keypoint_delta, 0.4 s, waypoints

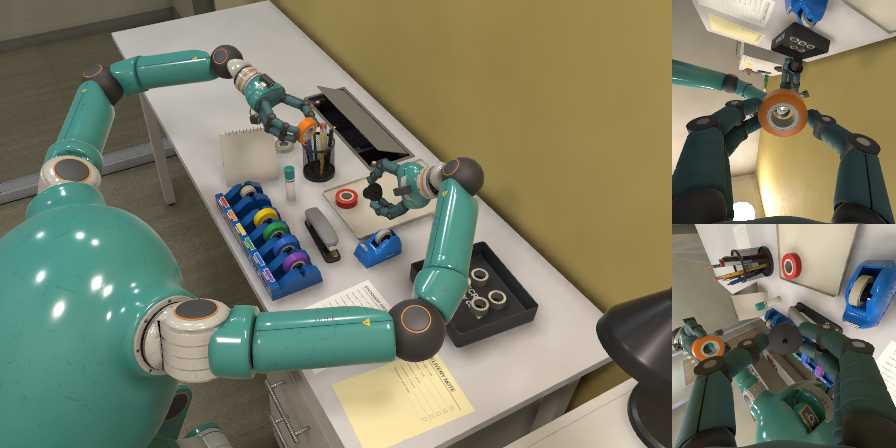R 81 814 985, -59 59 56, 29 79 -54, 32, tips 0 -25 145, 12 24 146, -12 24 146. L -71 729 1090, 71 29 -64, 64 11 76, 46, tips 0 32 145, 12 -31 147, -12 -31 147. Base. Camera 985, 0 68 74, 100 0 0

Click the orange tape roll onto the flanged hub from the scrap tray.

R442479521482411509458401550t500508498i500494499m500495499 L475479508496453479513464505t500483496i500514497m500514497 B500500500
